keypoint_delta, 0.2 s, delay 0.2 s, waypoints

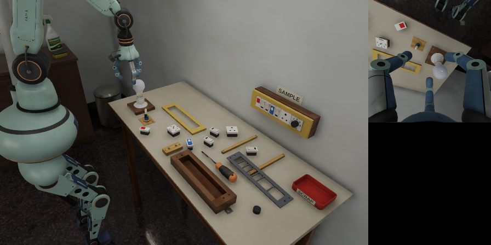R -242 506 1095, -1 100 -1, -44 0 90, 74, tips 0 -48 147, 38 21 145, -38 21 145. Base. Camera 1529, 0 57 82, 100 0 0

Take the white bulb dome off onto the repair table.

R510526583487500521512498484t500514498i486492495m514492495 B500500500
